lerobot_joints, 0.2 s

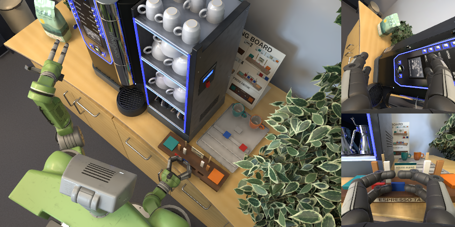R joints -56 -39 21 109 67 78 -22, 428 -88 52, 99 -16 2, -16 -99 0, 2, tips 18 -11 126, 18 7 124, -18 20 130, -18 -21 130. L joints 49 15 74 88 134 148 -91, 443 524 441, 74 50 -44, 60 -20 78, 126, tips 18 74 147, 18 -74 147, -18 -74 147, -18 74 147. Torso joints 645. Base. Camera -19 -275 1493, 39 23 -89, 47 -88 -2
{"right_j1.pos": -56.4, "right_j2.pos": -39.5, "right_j3.pos": 20.8, "right_j4.pos": 109.2, "right_j5.pos": 67.1, "right_j6.pos": 77.6, "right_j7.pos": -22.2, "right_grip.pos": 2, "right_thumb_x.pos": 18.1, "right_thumb_y.pos": -11.1, "right_thumb_z.pos": 125.7, "right_index_x.pos": 18.4, "right_index_y.pos": 7.1, "right_index_z.pos": 123.9, "right_middle_x.pos": -18.4, "right_middle_y.pos": 20.5, "right_middle_z.pos": 129.8, "right_ring_x.pos": -18.4, "right_ring_y.pos": -21.2, "right_ring_z.pos": 130.0, "left_j1.pos": 48.9, "left_j2.pos": 14.7, "left_j3.pos": 73.8, "left_j4.pos": 88.2, "left_j5.pos": 134.0, "left_j6.pos": 148.4, "left_j7.pos": -91.4, "left_grip.pos": 100, "left_thumb_x.pos": 18.4, "left_thumb_y.pos": 74.0, "left_thumb_z.pos": 146.6, "left_index_x.pos": 18.4, "left_index_y.pos": -74.1, "left_index_z.pos": 146.5, "left_middle_x.pos": -18.4, "left_middle_y.pos": -74.1, "left_middle_z.pos": 146.5, "left_ring_x.pos": -18.4, "left_ring_y.pos": 74.1, "left_ring_z.pos": 146.5, "t1.pos": 644.8, "forward.pos": 0.0, "left.pos": 0.0, "turn_left.pos": 0.0}

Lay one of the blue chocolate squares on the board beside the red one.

{"right_j1.pos": -56.4, "right_j2.pos": -39.4, "right_j3.pos": 20.8, "right_j4.pos": 109.2, "right_j5.pos": 67.1, "right_j6.pos": 77.6, "right_j7.pos": -22.2, "right_grip.pos": 14, "right_thumb_x.pos": 18.1, "right_thumb_y.pos": -20.1, "right_thumb_z.pos": 129.6, "right_index_x.pos": 18.4, "right_index_y.pos": 18.1, "right_index_z.pos": 128.9, "right_middle_x.pos": -18.4, "right_middle_y.pos": 17.5, "right_middle_z.pos": 127.8, "right_ring_x.pos": -18.4, "right_ring_y.pos": -17.2, "right_ring_z.pos": 128.0, "left_j1.pos": 48.9, "left_j2.pos": 14.7, "left_j3.pos": 73.8, "left_j4.pos": 88.2, "left_j5.pos": 134.1, "left_j6.pos": 148.4, "left_j7.pos": -91.4, "left_grip.pos": 100, "left_thumb_x.pos": 18.4, "left_thumb_y.pos": 74.0, "left_thumb_z.pos": 146.6, "left_index_x.pos": 18.4, "left_index_y.pos": -74.1, "left_index_z.pos": 146.5, "left_middle_x.pos": -18.4, "left_middle_y.pos": -74.1, "left_middle_z.pos": 146.5, "left_ring_x.pos": -18.4, "left_ring_y.pos": 74.1, "left_ring_z.pos": 146.5, "t1.pos": 644.8, "forward.pos": 0.0, "left.pos": -0.1, "turn_left.pos": 0.0}
